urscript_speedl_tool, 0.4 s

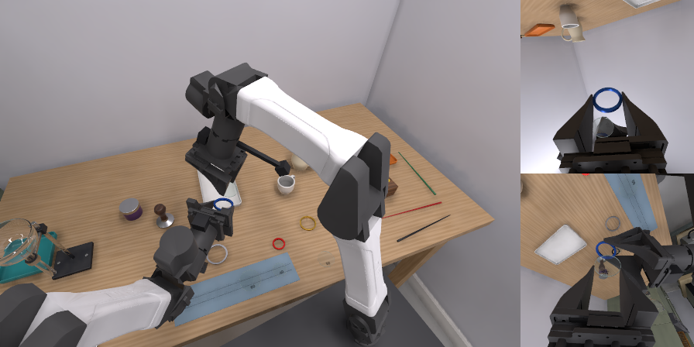R -75 454 390, -34 94 5, -38 -9 -92, 44. L -95 535 387, 29 -1 96, -96 -4 29, 49. Camera 747, 0 73 69, 100 0 0

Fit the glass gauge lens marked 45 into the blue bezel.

speedl(in_tool([0.001, 0.000, 0.000, 0.00, 0.01, 0.00]), a=5) # right
rq_move(111) # right
speedl(in_tool([0.002, -0.050, -0.008, 0.09, 0.01, 0.00]), a=5) # left
rq_move(92) # left
